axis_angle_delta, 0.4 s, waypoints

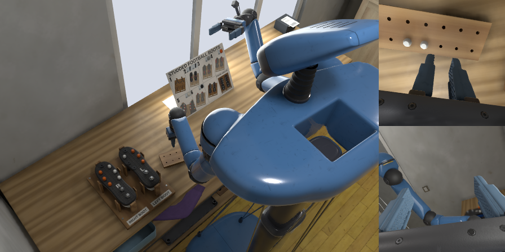R 565 -167 1445, -26 96 13, 93 29 -24, 94. L 506 96 906, -1 1 -100, 26 97 1, 25. Base. Camera -356 683 2388, 49 -38 -79, -57 -82 4

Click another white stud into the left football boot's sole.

right position: 0.0 0.0 0.0
left position: -1.7 -6.9 -4.6; rotation: -0.01 -0.01 -1.00 7.5
